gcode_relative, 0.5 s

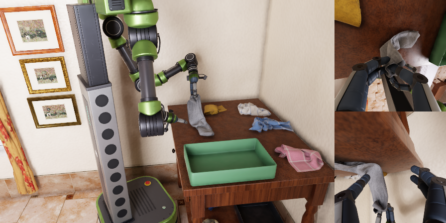R 319 -64 824, 69 46 -56, -55 83 0, 89, tips 0 -54 146, 12 52 147, -12 53 147. L 463 -31 936, -13 -28 -95, -41 -86 31, 0, tips 0 3 140, 12 -8 144, -12 -9 145. Base. Camera -327 -1252 1542, 39 81 -43, 89 -46 -5

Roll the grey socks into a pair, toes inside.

T1 G91 G1 X0.0 Y0.0 Z0.0 A0.0 B0.0 C0.0 S89.8
T2 G91 G1 X20.1 Y42.4 Z-44.0 A5.4 B-2.6 C-0.2 S0.0
